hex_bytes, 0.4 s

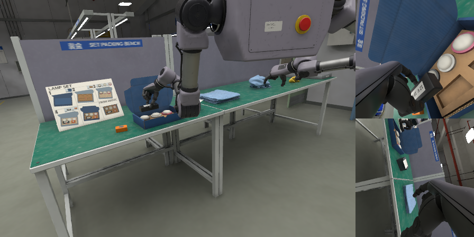R 566 209 1131, 13 75 65, -88 -22 43, 56, tips 15 -2 124, 25 95 126, 5 43 74, -11 40 66, -27 37 59. L -197 280 1085, -40 89 -22, 61 8 -79, 22, tips 15 -20 124, 22 -69 125, 5 -45 63, -12 -43 56, -28 -41 51. Base. Camera 410, -2 33 94, 100 7 0

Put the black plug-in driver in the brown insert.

80080080080080080069C8008008008008008008008008008008008008008008009588568A36ED79D7F8EE4800800800800800800800800800800800800800800800800800800
